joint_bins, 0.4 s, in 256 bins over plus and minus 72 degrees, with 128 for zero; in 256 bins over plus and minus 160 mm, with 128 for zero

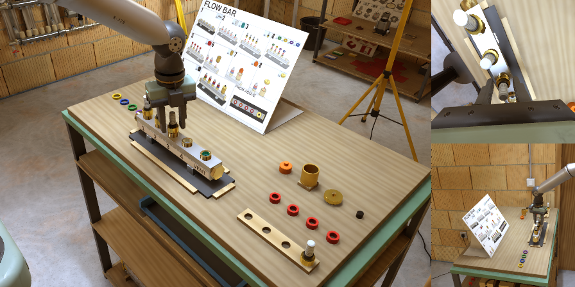R joints -22 30 -26 99 15 55 98, 559 16 122, 0 0 -100, 95 -32 0, 38. Torso joints 542. Base. Camera 84 -653 668, 55 59 -59, 74 -67 2

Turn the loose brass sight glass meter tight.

143 126 148 127 116 127 49 89 128 128 128 128
